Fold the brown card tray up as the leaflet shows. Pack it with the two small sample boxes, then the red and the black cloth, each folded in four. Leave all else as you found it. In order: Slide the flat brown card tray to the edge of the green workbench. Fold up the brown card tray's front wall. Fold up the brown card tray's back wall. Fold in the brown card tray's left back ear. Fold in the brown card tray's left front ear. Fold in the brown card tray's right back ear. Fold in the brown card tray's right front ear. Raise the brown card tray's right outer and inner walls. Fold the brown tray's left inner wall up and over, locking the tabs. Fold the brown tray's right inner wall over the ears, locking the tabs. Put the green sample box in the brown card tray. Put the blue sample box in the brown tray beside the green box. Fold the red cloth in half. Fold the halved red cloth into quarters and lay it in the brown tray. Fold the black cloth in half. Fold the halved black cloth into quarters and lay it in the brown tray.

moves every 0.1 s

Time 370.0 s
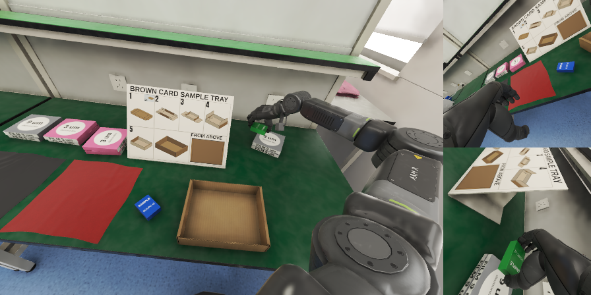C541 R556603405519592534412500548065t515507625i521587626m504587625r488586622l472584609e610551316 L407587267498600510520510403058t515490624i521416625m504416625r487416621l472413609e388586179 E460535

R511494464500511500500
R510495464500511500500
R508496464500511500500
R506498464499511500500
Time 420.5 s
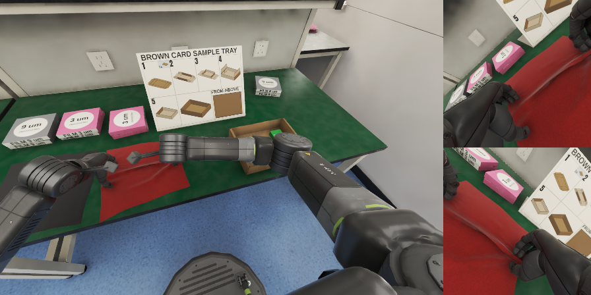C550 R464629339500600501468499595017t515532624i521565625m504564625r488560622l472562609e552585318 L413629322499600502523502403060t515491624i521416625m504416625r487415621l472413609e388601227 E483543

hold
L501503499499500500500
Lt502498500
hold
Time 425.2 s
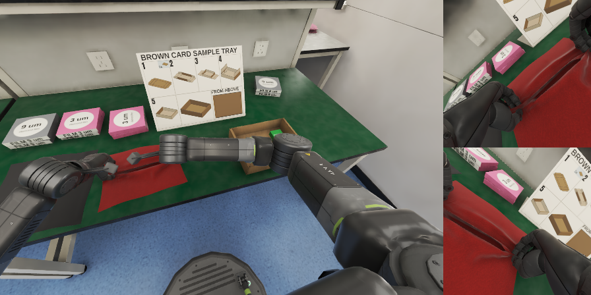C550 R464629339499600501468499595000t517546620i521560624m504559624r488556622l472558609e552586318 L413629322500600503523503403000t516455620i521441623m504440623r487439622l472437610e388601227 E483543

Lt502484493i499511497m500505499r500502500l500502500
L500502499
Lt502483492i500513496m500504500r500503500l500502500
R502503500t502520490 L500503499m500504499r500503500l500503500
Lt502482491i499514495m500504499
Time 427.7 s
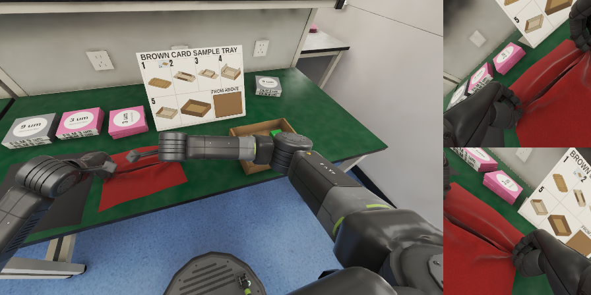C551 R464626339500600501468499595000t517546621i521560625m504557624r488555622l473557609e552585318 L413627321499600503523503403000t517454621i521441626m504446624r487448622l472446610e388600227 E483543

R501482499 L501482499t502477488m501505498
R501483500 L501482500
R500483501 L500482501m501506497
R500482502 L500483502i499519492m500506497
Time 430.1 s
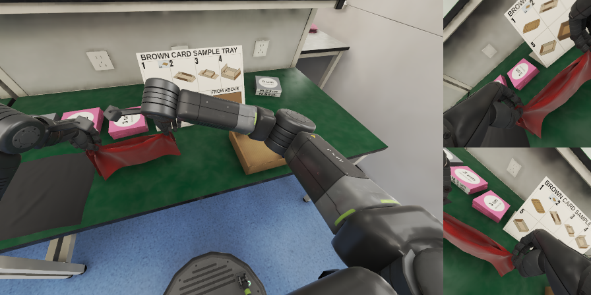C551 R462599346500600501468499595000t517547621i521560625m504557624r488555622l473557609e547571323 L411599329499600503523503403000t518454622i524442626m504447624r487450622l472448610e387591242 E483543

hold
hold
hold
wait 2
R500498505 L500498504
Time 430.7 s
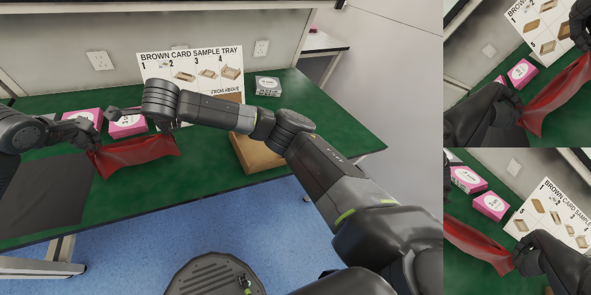C551 R462599346500600501468499595000t517547621i521560625m504557624r488555622l473557609e547571323 L411599329499600503523503403000t518454622i524442626m504447624r487450622l472448610e387591242 E483543

R498497510 L498496509
R497496515 L496495515499500500500
R496496517 L495495518
R496497517 L496496518499501500500
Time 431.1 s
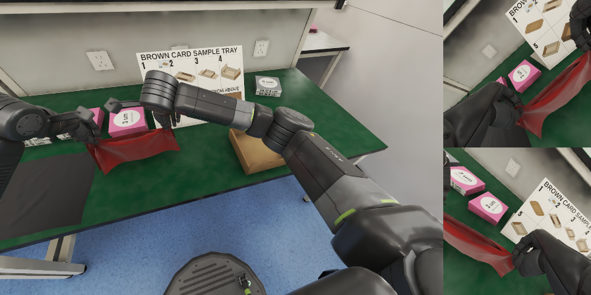C551 R460598352500600500468500595000t517547621i521560625m504557624r488555622l473557609e546569323 L409598335499600502523502403000t518454622i524442626m504447624r487450622l472448610e388589247 E483543

R496497515 L496497515
R498498511e497494501 L497498511499500500500
R499498508 L498498507
R500501504 L499501503499500500500
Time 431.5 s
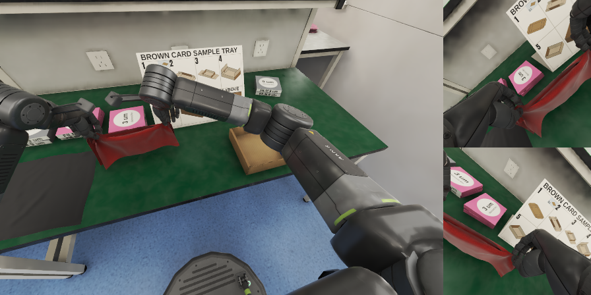C551 R459598357500600500468499595000t517547621i521560625m504557624r488555622l473557609e544567323 L408598339500600500523500403000t518454622i524442626m504447624r487450622l472448610e390588250 E483543

R501505501 L500504501
R502509498 L501508498
R503510496501499500500 L502510496501500500500
R504508492502499501500 L503508492502500500500
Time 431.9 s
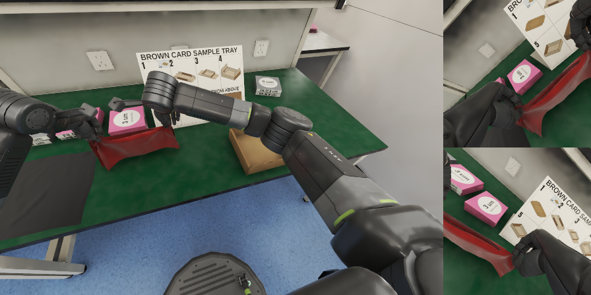C551 R459601356500600501467499594000t517547621i521560625m504557624r488555622l473557609e545569323 L408602338500600500522500403000t518454622i524442626m504447624r487450622l472448610e390589249 E483543

R505505489502500501500 L503505489503500501500
R506503486502500501500 L504502486503500501500
R506502485503500501500 L506502484503500501500
R506501484503500501500 L506502483
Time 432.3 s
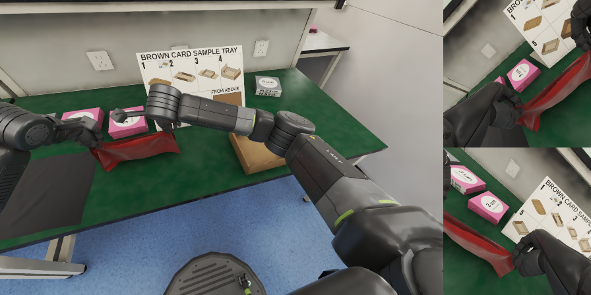C551 R461603351498600505467495594000t517547621i521560625m505557624r488555622l473557609e548572323 L409603333499600505522505403000t518454622i524442626m504447624r487450622l472448610e388592244 E483543

R507502483502500501500 L506501483502500501500
R507503483502500501500 L505502483503500501500
R506504484503500501500 L505503484503500501500
R505504485504500501500 L505504485503500500500
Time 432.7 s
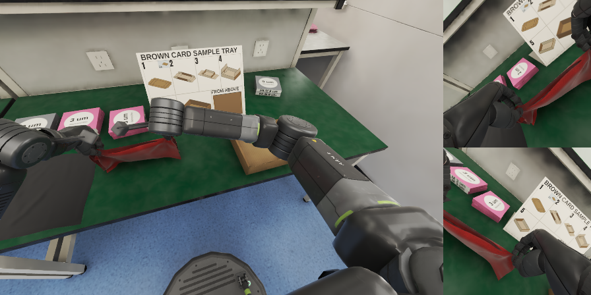C551 R462604345497600509467491594000t517547621i521560625m505557624r488555622l473557609e550575322 L411604327498600508522509403000t518454622i524442626m504447624r487450622l472448610e386594237 E483543

R506505486504500501500 L505505486504500501500
R506506487504500501500e506504499 L505506486504500501500e495503481
R506507488504500501500 L505506486504500501500e495502481
R505507488504500501500 L504507487504500501500
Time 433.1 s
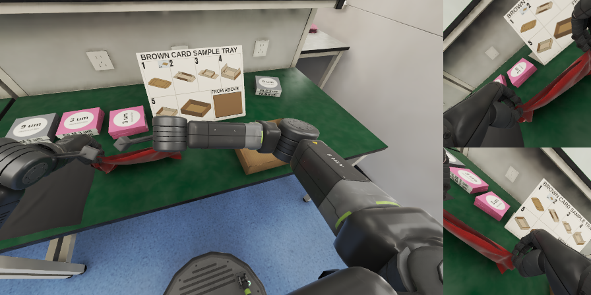C551 R464607340495599514468485593000t517547621i521560625m505557624r488555622l473557609e552576322 L412607322497599514522514404000t518453622i524442626m504447624r487450622l472448610e385595230 E483543

R505508487504500501500 L504508487504500501500
R505508487504500502500 L504508488504500501500
R505509487504501502500 L504508487504500501500
R505509488504501501500 L504509487505500501500
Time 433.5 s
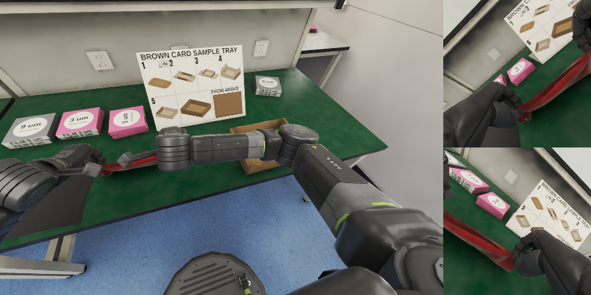C551 R466611336493598520469479593000t517547621i521560625m505557624r488555622l473557609e554580321 L414611318496598519522520404000t518453622i524442626m504447624r487450622l472448610e384596222 E483543

R505509488504500501500 L504509487505500501500
R505509488504500501500 L504509488505500501500
R506508488505500502500 L504508488504500501500
R505509488505500502500 L504509488504499501500
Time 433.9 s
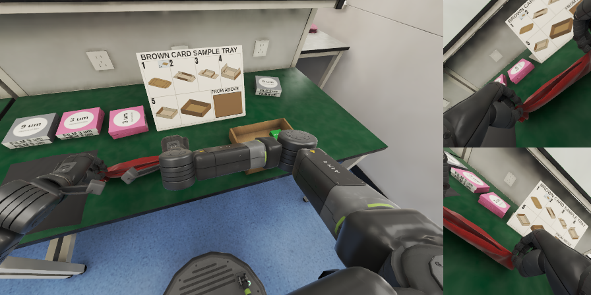C551 R467614331491596526469473591000t517547621i521560625m505557624r488555622l473557609e555583319 L415614313494596526522526406000t518453622i524442626m504447624r487450622l472448610e384598214 E483543

R505509489505500502500 L504508488505499502500
R505510489504500501500e502505497 L504509488505500502500
R505509488504500501500e501505497 L504509488505500501500
R505509488505500502500e501506497 L504509488505500501500
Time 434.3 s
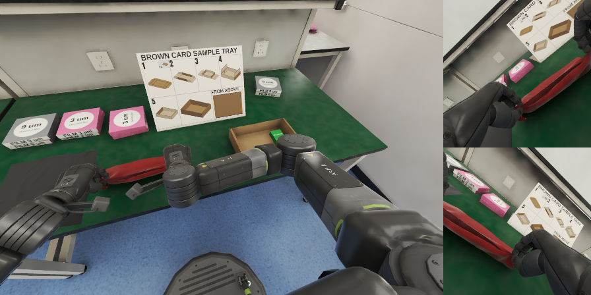C550 R468618327489594531469467589000t517547621i521560625m505557624r488555622l473557609e556586318 L416618309493594532522533408000t518453622i524442626m504447624r487450622l472448610e385598206 E483543

R505509488505500502500 L504509488505500501500t501477488
R505509489505500502500 L504509488505500501500
R504509488505500501500 L504509488505500501500i496519492
R504509488505500502500 L504509488505500502500
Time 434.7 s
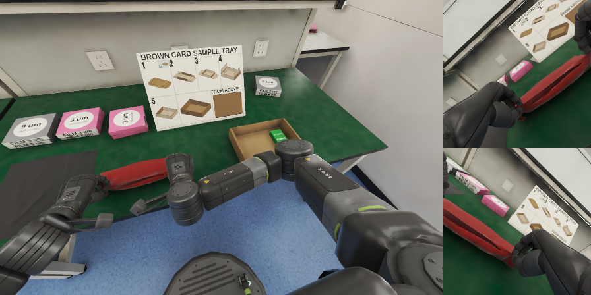C550 R470622323487592538470460587000t517547621i521560625m505557624r488555622l473557609e556589316 L418622305491592539521540411000t517453622i522441626m504447624r487450622l472448610e386599198 E483543

R505509488505500502500 L504508488505500502500
R506509488505500502500 L504509488505500502500i498520492
R506509488505500501500 L504508488505500501500e506500480
R504507490504500501500 L503507489504500501500e505499483
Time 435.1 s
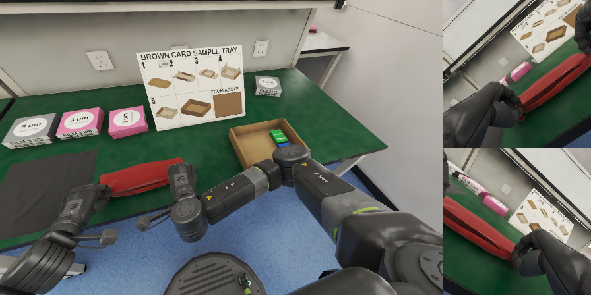C550 R471626319485588544471453584000t517547621i521560625m505557624r488555622l473557609e556593314 L419625301490589545520546413000t517453622i522441626m504447624r487450622l472448610e389600190 E483543

R503505493503500501500 L502504492503499501500e504499488
L502502496e504501494
hold
L500500500500500500500
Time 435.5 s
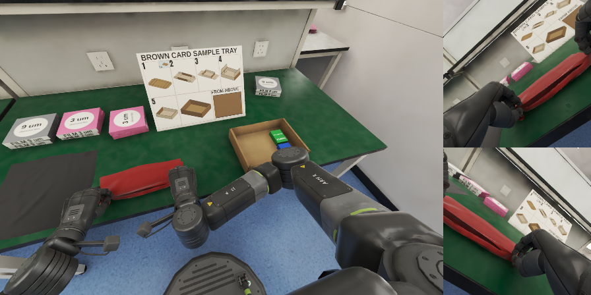C550 R471627318484587546471452583000t517547621i521560625m505557624r488555622l473557609e556595314 L420627299489588546520548414000t517453622i522441626m504447624r487450622l472448610e391600187 E483543

hold
hold
hold
R501499500498501499500 L501499500498500500500
R501499500496501499500t502520490 L501499500497500499500
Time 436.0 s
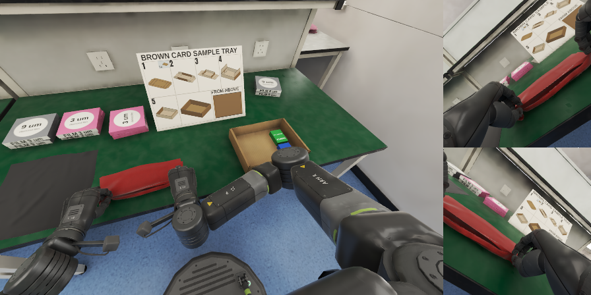C550 R471627318484588545471452583000t517547621i521560625m505557624r488555622l473557609e555595314 L420627299489588546520547414000t517453622i522441626m504447624r487450622l472448610e390600188 E483543

R500499501495501498500t500513494i499487495m500495498r500501500l500501500 L501498501495500499500t501485493i498515494m501503499r500498500l500498500
R501498501494500498500t499498500i500495498m500501500r500505500l499504500 L501498502494500498500t499500499i498507497m500499500r500495500l500495500
R501498502493500498500t498486503i500501500m500505501r500508500l500506500 L501498502492500498500t498514502i499497499m500491501r500490500l500489500
R501499501492500498500t498485503r500505500l500506500e501495503 L501499501491500498500t498512502i499501499m500495501r500494500l500495500
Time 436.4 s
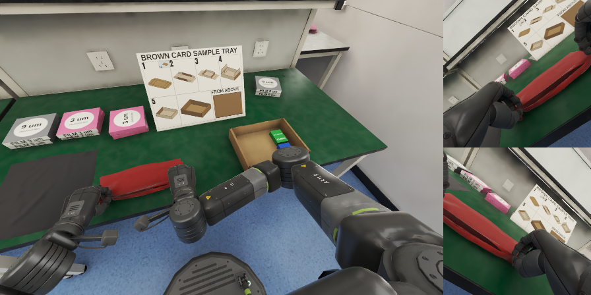C550 R471627318487592538471460587001t516543622i521559624m504558624r488559622l472560609e556594314 L420627300491592539521540411000t516457622i521442625m504444624r487444622l472442610e388599192 E483543

R500499501491500497500t498482503i500508501m500509501r500508500l501508500 L501499501491500498500t499516502i500494500m500491501r500491500l500494500
R500499501491500497500t499493501i500503500m500503500r500503500l500504500 L501499501492500498500t500507501i500497500m500497500r500496500l500496500
R500499501492500497500t500493500i500507500m500506500r500507500l500507500 L500499501492500498500t500508500i500492500m500492500r500492500l501492500
R500499501492500498500t500498500i500502500m500502500r500502500l500503500 L501498501492500498500t500502500i500497500m500497500r500497500l500496500
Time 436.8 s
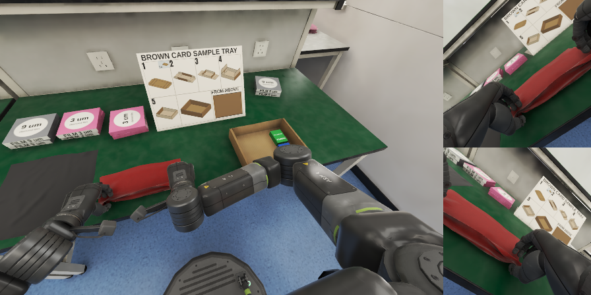C550 R471627318491596527469472591022t515528624i521565625m504565625r488566622l473568609e556593315 L420627300494596528522529407019t515471624i521437625m504436625r487436622l473435610e386598197 E483543

R500498501493500498500t500493500i500507500m500507500r500507500l500507500 L501498501492501499500t500507500i500493500m500493500r500493500l500492500
R501498501494500498500 L501498500493501499500t500507500i500493500m500493500r500493500l500492500
Rl500504500
Ri500502500r500502500
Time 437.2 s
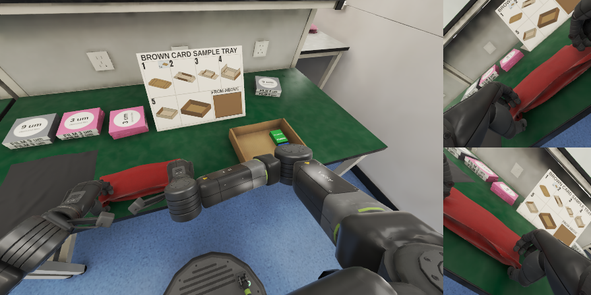C550 R471627318494598519469480593035t515522624i521572625m504572625r488572622l473574610e556592315 L420627300496598519522520404035t515478624i521428625m504428625r487428622l473425610e385597201 E483543

hold
hold
hold
R501500498497500500500 L502499499497500499500
R501500497494500499500 L502499497494500499500
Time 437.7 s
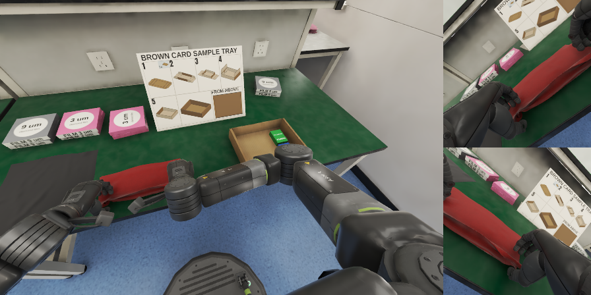C550 R471627317494598517469482593036t515521624i521573625m504572625r488573622l473575610e556592315 L420627299496598517522517404037t515479624i521427625m504427625r487427622l473425610e385597202 E483543

R502500496491500497500 L503499496491499498500
R503500494489499496500 L503500494490499498500
R503499492 L503500493492500498500
R504499491496500499500e499499501 L503499491
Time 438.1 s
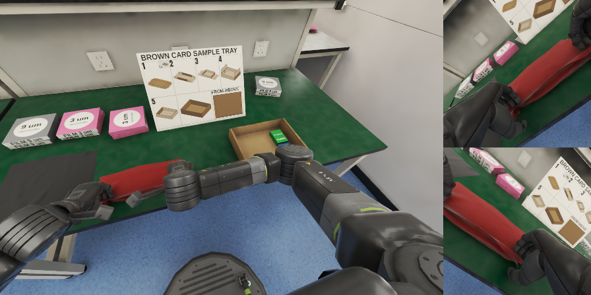C550 R472628315498600506468494594036t515521624i521573625m504572625r488573622l473575610e556593315 L421628296499600506523506403037t515479624i521427625m504427625r487427622l473425610e384597205 E483543

R504499490498500500500 L504498490498500500500
R504499490 L504499489
R504499490499500500500 L504499490
R504499490499500499500 L504499490499500500500
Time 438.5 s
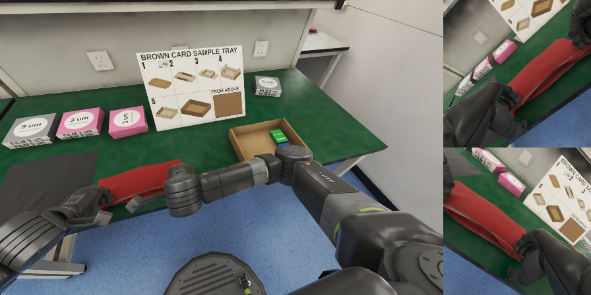C550 R473627311498600504468496595036t515521624i521573625m504572625r488573622l473575610e556593315 L422627293499600504523505403037t515479624i521427625m504427625r487427622l473425610e383596203 E483543

R504499490 L504499490
R504499490 L504499491499500499500
R503500491499500500500 L504499492
R503499492 L503499492499500500500
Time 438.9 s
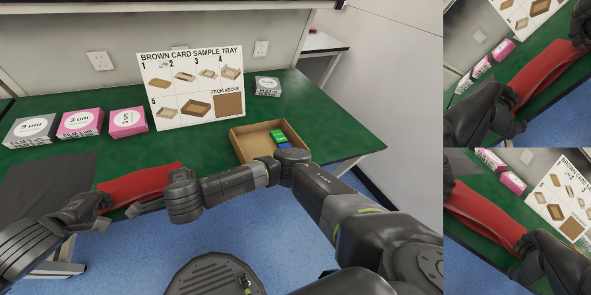C550 R475628307499600503468497595036t515521624i521573625m504572625r488573622l473575610e555594314 L423627289500600503523503403037t515479624i521427625m504427625r487427622l473425610e383595201 E483543

R503499493498500500500 L503498493499500500500
R502497495 L503497495498500500500
R502495496499500499500 L502494496
R502492497499500499500 L502492497498500500500
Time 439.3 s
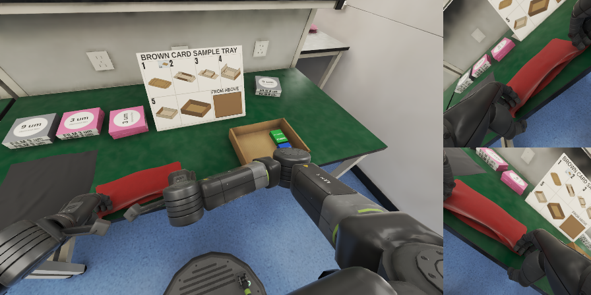C550 R475627305500600501467499595036t515521624i521573625m504572625r488573622l473575610e555594313 L424626287500600501523501403037t515479624i521427625m504427625r487427622l473425610e382594201 E483543

R501491497 L501491497
R501492498499500500500 L502492499
L501495499
hold
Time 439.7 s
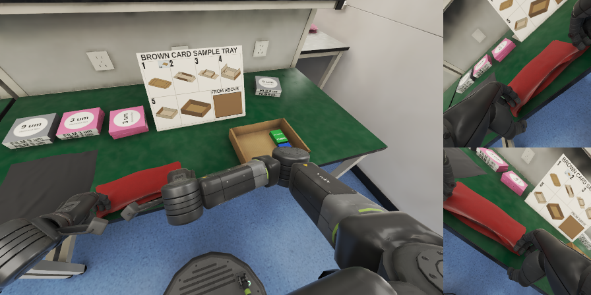C550 R475624305500600500467500595036t515521624i521573625m504572625r488573622l473575610e554594314 L424624287500600500523500403037t515479624i521427625m504427625r487427622l473425610e382593202 E483543

hold
hold
R499494504500497500500 L501495500500502500500
R498488508500494500500t500499500i500501500m500501500r500501500l500501500 L500491501500505500500i500499500r500499500
R495482514500490500500e506482511 L500485502500509500500
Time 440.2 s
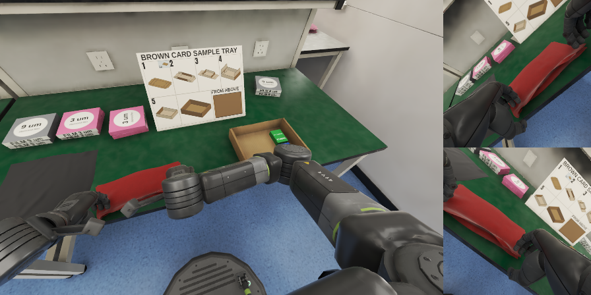C550 R475622307500600500463500593037t515521624i521573625m504573625r488574622l473575610e554592315 L424622287500600500519500402037t515479624i521427625m504427625r487426622l473425610e381592202 E483543

R494480516500487500500m500501500l500501500 L500483502500512500500t500501500m500499500l500499500
R493483518500485500500 L500484502500513500500
R494490517500485501500 L500487502500513500500
R493494516500485501500 L500491502500513500500
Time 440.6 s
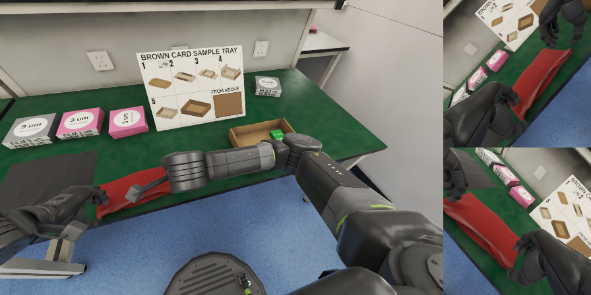C550 R472616314500600500445500584038t514521624i521574625m504573625r488574622l473576610e558586319 L423617288500600500502500400038t515480624i521426625m504426625r487426622l473424610e378586202 E483543

R494496515500485501500t501499500m500501500l500501500 L501494502501513501500r500499500
R493496515500485500500 L501496502501513502500
R493497515501485500500t500499500 L502496502501513502500
R492497515501485501500 L503497502501513502500
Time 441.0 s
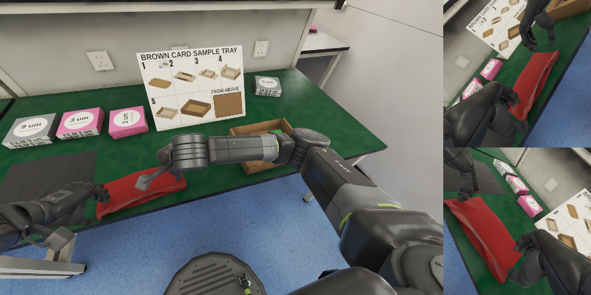C550 R468615320501600500429500570039t515520624i521574625m504574625r488574622l473577610e562582320 L423615289497600501484501401038t515480624i521426625m504426625r487425622l473424610e376582201 E483543

R492497514500485501500t500499500i500501500r500501500 L503497502501513501500t500501500i500499500m500499500l500499500
R492497514500485501500 L503497502501513502500
R492497513500485500500 L504497502501513502500
R492498512500485500500e501490504 L505497502501512502500
